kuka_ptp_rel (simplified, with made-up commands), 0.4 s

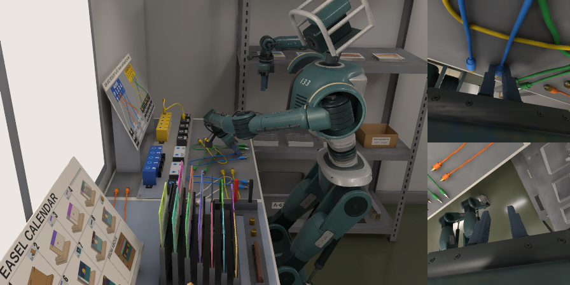R joints 66 127 -61 130 -74 88 26, 198 -475 225, 0 -1 -100, -34 -94 1, 32. L joints 71 -18 -100 49 115 -78 -98, 326 -195 16, -54 -20 -82, 35 -94 0, 14. Torso joints 384. Base. Camera 427 1469 807, 0 -91 -41, -100 -1 2

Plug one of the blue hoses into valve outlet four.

R: PTP_REL {A1 0.02, A2 0.06, A3 -0.23, A4 0.10, A5 -0.13, A6 -0.20, A7 -0.01}
L: PTP_REL {A1 5.40, A2 2.87, A3 3.68, A4 5.81, A5 1.64, A6 -3.15, A7 4.04}
L: GRIP(6.3)
SET_torso({t1 1.1})
